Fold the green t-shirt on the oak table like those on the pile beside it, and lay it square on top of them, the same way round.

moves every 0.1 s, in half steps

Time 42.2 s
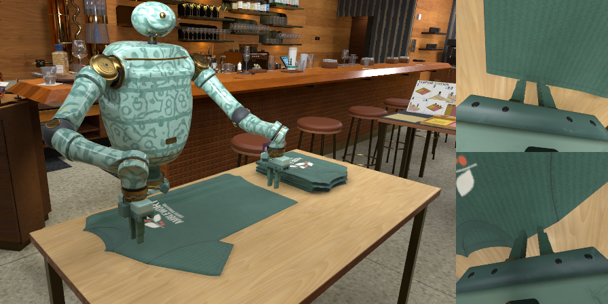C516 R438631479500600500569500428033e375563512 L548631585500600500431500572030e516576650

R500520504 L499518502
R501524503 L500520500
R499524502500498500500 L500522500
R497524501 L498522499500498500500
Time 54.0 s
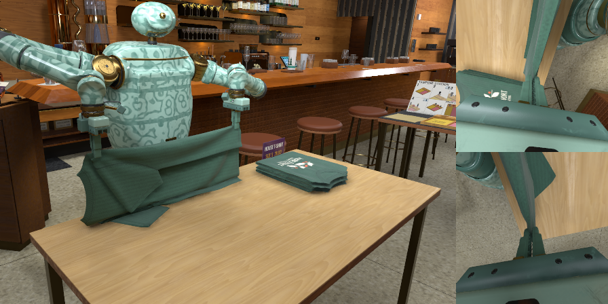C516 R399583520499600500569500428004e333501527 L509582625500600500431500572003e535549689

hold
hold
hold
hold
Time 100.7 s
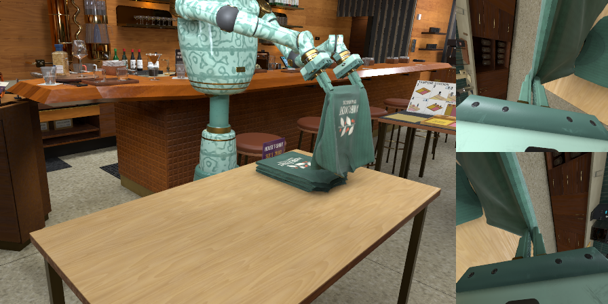C516 R594537585544576453552436444006e499475602 L637537625544577453447564555005e583514714

B500523499
B500518500
B500512500
B500506500
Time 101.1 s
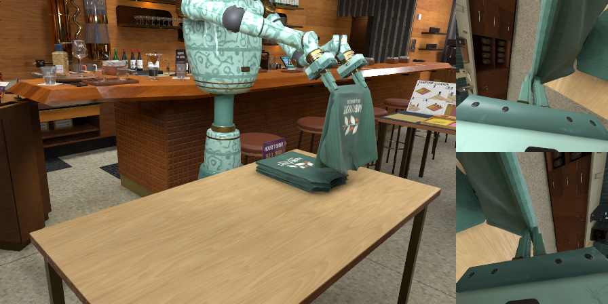C516 R599537590544576453552436444006e504475608 L641537630544577453447564555005e589514719

hold
hold
hold
hold
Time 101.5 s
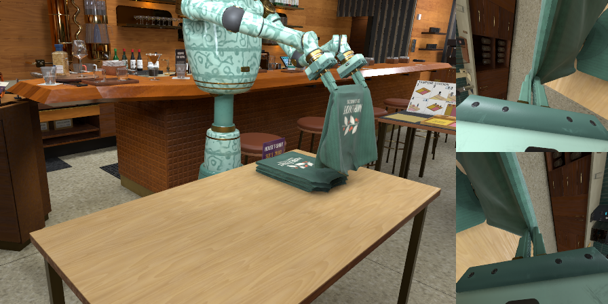C516 R598537589544576453552436444006e504475608 L641537629544577453447564556005e590514719

hold
hold
hold
hold
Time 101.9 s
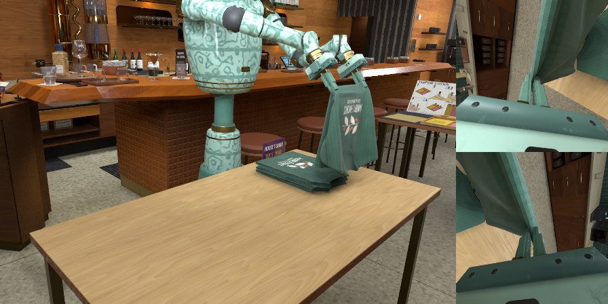C516 R598537589544576453552436444006e504475608 L641537629544577453447564555005e590514719

hold
hold
hold
hold
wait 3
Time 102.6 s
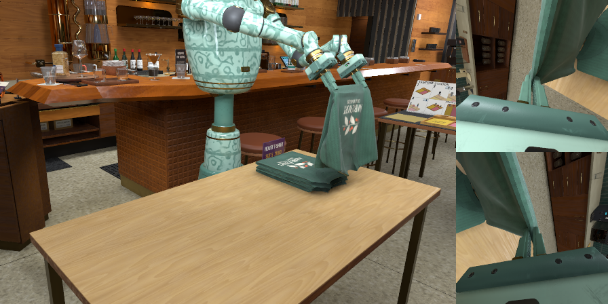C516 R598537589544576453552436444006e504475608 L641537629544577453447564556005e590514719

hold
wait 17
R503502497 L501502499
R507506496499500499500 L504506496499500499500
R508510494497500497500 L508510494497500497500
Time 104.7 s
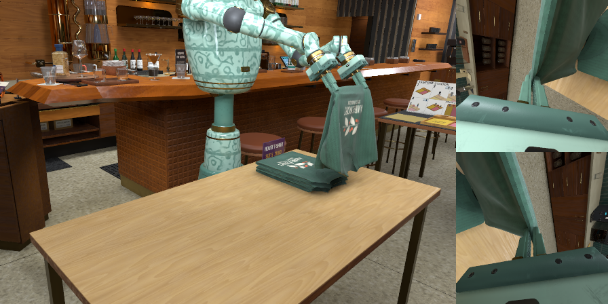C516 R600538589544576453552435444006e505476609 L642538629544576453447565555005e590513719

R510512493 L508510494497500497500
R508512491494498497500 L508510494497498497500
R510514493 L508512494496498496500
R510516493496498496500 L508516494496500496500
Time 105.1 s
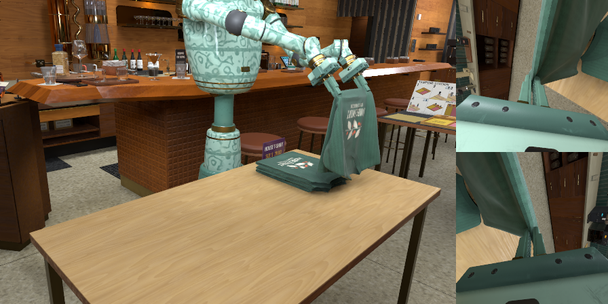C516 R602541587546574451551433446006e507478611 L644541627546574451449567553005e590513719

R511516491496500496500 L508518494496500496500
R510518493496500496500 L508518494496500496500
R510520496496498496500 L507520496496498496500
R507522496496498496500 L506522497496498496500
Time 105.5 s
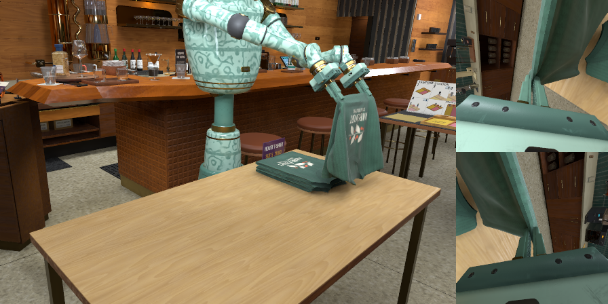C516 R604546585548571450550430449006e509481614 L646545626548571449450570551005e590513719

R504522496496498496500 L503522497496500496500
R503526497496500496500 L501524499496500496500
R501528499496500496500 L501528501496500496500
R499530501494500497500 L499532501
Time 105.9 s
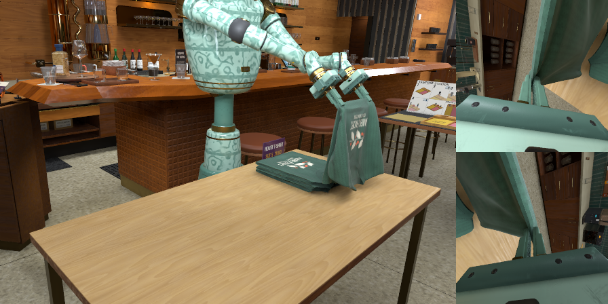C516 R605552585550569448548427451006e510485617 L647551625550569448452573549005e589515720

R497532503 L497532503497500497500
R497528503497500497500 L497528503
R494526506 L494526506497500497500
R490522510 L489522512499500499500
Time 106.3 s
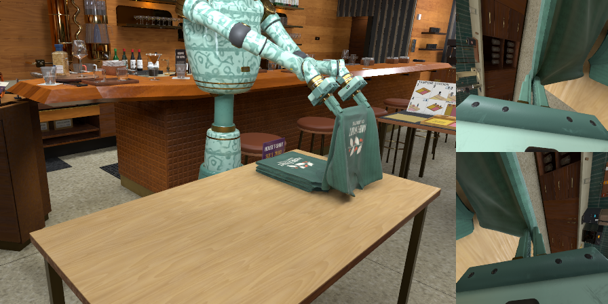C516 R604558586551568447547426451006e511489620 L646558626551567446453574548005e587516721

R482518516500500500500 L483518517501498501500
R476516522501500501500 L478514523
R474516525503500503500 L475516526503500503500
R477516525 L477516527503500503500
